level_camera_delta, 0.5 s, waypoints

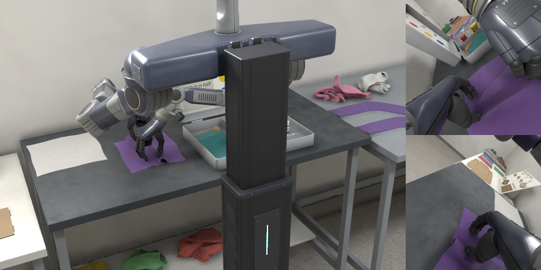R -211 901 1640, 1 100 0, -93 1 -37, 31, tips 15 24 124, 24 70 125, 6 69 125, -10 40 66, -22 39 59. L -265 900 1790, 0 100 0, -93 0 -36, 31, tips 15 -24 124, 23 -70 125, 6 -70 125, -10 -41 65, -21 -40 59. Base. Camera 924, -2 45 89, 100 3 0

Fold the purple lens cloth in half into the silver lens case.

R498494499500500500512t500493500i500507500m500508500r500500500l500500500 L494495497500500500515t500509500i500492500m500492500r500500501l500501501 B500500500
